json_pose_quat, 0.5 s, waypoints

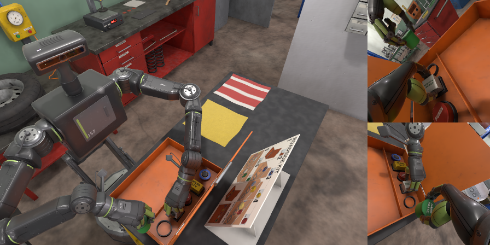R 481 -167 163, 14 0 -99, 76 64 10, 43, tips 16 17 124, 24 73 125, 7 76 125, -10 43 56, -22 42 51. L 521 -38 50, 15 -16 -98, 2 99 -15, 35, tips 17 -20 124, 24 -70 125, 8 -70 126, -10 -43 56, -22 -42 51. Base. Camera 796 -272 932, -44 52 -73, 80 60 -5
{"right": {"position": [0.481, -0.167, 0.163], "rotation": [0.062, 0.423, 0.903, 0.028], "gripper": 0.043, "thumb": [0.016, 0.017, 0.124], "index": [0.024, 0.073, 0.125], "middle": [0.007, 0.076, 0.125], "ring": [-0.010, 0.043, 0.056], "little": [-0.022, 0.042, 0.051]}, "left": {"position": [0.521, -0.038, 0.050], "rotation": [0.076, 0.004, 0.994, -0.078], "gripper": 0.035, "thumb": [0.017, -0.020, 0.124], "index": [0.024, -0.070, 0.125], "middle": [0.008, -0.070, 0.126], "ring": [-0.010, -0.043, 0.056], "little": [-0.022, -0.042, 0.051]}, "base": [0.000, 0.000, 0.000]}

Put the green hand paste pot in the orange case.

{"right": {"position": [0.481, -0.167, 0.164], "rotation": [0.063, 0.423, 0.903, 0.028], "gripper": 0.028, "thumb": [0.019, 0.053, 0.113], "index": [0.022, 0.056, 0.121], "middle": [0.006, 0.057, 0.119], "little": [-0.021, 0.041, 0.051]}, "left": {"position": [0.522, -0.039, 0.044], "rotation": [0.031, 0.004, 0.999, -0.035], "gripper": 0.020, "thumb": [0.020, -0.056, 0.112], "index": [0.021, -0.051, 0.119], "middle": [0.006, -0.052, 0.120], "ring": [-0.011, -0.042, 0.056]}}
